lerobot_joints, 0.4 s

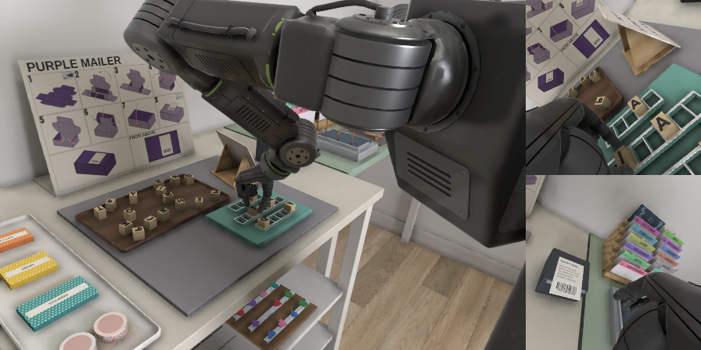R joints 107 43 -107 111 63 -68 76, 553 -135 1050, 0 0 -100, 100 0 0, 81, tips 13 -10 103, 18 89 104, 3 90 105, -11 90 102, -24 88 86. L joints 94 33 -134 125 38 -80 138, 426 169 850, -1 1 -100, -87 -49 0, 13, tips 12 -21 105, 13 -57 106, 5 -37 53, -8 -35 47, -18 -35 43. Torso joints 748. Base. Camera -247 459 1275, 82 -37 -43, -37 -92 9
{"right_j1.pos": 106.8, "right_j2.pos": 42.6, "right_j3.pos": -107.0, "right_j4.pos": 110.7, "right_j5.pos": 63.4, "right_j6.pos": -68.0, "right_j7.pos": 75.7, "right_grip.pos": 100, "right_thumb_x.pos": 12.5, "right_thumb_y.pos": -10.3, "right_thumb_z.pos": 103.3, "right_index_x.pos": 17.8, "right_index_y.pos": 89.0, "right_index_z.pos": 104.3, "right_middle_x.pos": 3.3, "right_middle_y.pos": 89.6, "right_middle_z.pos": 105.3, "right_ring_x.pos": -10.6, "right_ring_y.pos": 89.9, "right_ring_z.pos": 102.2, "right_little_x.pos": -23.7, "right_little_y.pos": 87.8, "right_little_z.pos": 85.8, "left_j1.pos": 94.4, "left_j2.pos": 33.1, "left_j3.pos": -134.5, "left_j4.pos": 124.6, "left_j5.pos": 37.8, "left_j6.pos": -80.4, "left_j7.pos": 138.4, "left_grip.pos": 17, "left_thumb_x.pos": 12.3, "left_thumb_y.pos": -21.3, "left_thumb_z.pos": 104.6, "left_index_x.pos": 12.8, "left_index_y.pos": -57.3, "left_index_z.pos": 105.5, "left_middle_x.pos": 5.5, "left_middle_y.pos": -37.3, "left_middle_z.pos": 52.9, "left_ring_x.pos": -8.0, "left_ring_y.pos": -35.2, "left_ring_z.pos": 47.0, "left_little_x.pos": -18.4, "left_little_y.pos": -35.3, "left_little_z.pos": 42.8, "t1.pos": 748.1, "forward.pos": 0.0, "left.pos": 0.0, "turn_left.pos": 0.0}

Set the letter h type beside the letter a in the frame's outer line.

{"right_j1.pos": 107.0, "right_j2.pos": 42.5, "right_j3.pos": -106.9, "right_j4.pos": 110.7, "right_j5.pos": 63.6, "right_j6.pos": -68.1, "right_j7.pos": 75.6, "right_grip.pos": 100, "right_thumb_x.pos": 12.5, "right_thumb_y.pos": -10.3, "right_thumb_z.pos": 103.3, "right_index_x.pos": 17.8, "right_index_y.pos": 89.0, "right_index_z.pos": 104.3, "right_middle_x.pos": 3.3, "right_middle_y.pos": 89.6, "right_middle_z.pos": 105.3, "right_ring_x.pos": -10.6, "right_ring_y.pos": 89.9, "right_ring_z.pos": 102.2, "right_little_x.pos": -23.7, "right_little_y.pos": 87.8, "right_little_z.pos": 85.8, "left_j1.pos": 103.6, "left_j2.pos": 46.5, "left_j3.pos": -136.3, "left_j4.pos": 118.2, "left_j5.pos": 45.3, "left_j6.pos": -54.6, "left_j7.pos": 99.2, "left_grip.pos": 18, "left_thumb_x.pos": 12.5, "left_thumb_y.pos": -21.1, "left_thumb_z.pos": 104.4, "left_index_x.pos": 12.8, "left_index_y.pos": -57.8, "left_index_z.pos": 105.5, "left_middle_x.pos": 5.5, "left_middle_y.pos": -36.6, "left_middle_z.pos": 60.8, "left_ring_x.pos": -8.0, "left_ring_y.pos": -34.2, "left_ring_z.pos": 51.6, "left_little_x.pos": -17.9, "left_little_y.pos": -33.3, "left_little_z.pos": 48.2, "t1.pos": 746.8, "forward.pos": 0.0, "left.pos": -0.2, "turn_left.pos": 0.0}
